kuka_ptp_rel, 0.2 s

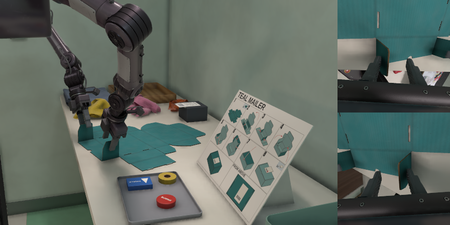R joints 45 56 -101 103 -27 -8 119, 303 -120 66, 0 50 -87, 0 -87 -50, 50. L joints 57 48 -117 103 -20 -9 129, 302 87 67, 0 -50 -87, 0 -87 50, 50. Torso joints 924. Base. Camera -248 -1268 535, 56 78 -27, 82 -58 1

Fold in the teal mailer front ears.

R: PTP_REL {A1 -0.74, A2 -4.10, A3 0.11, A4 -1.64, A5 0.34, A6 -2.12, A7 1.31}
R: GRIP(50.0)
L: PTP_REL {A1 -1.36, A2 -4.51, A3 0.54, A4 -2.25, A5 0.36, A6 -1.73, A7 1.76}
L: GRIP(49.8)
SET_torso({t1 -1.0})
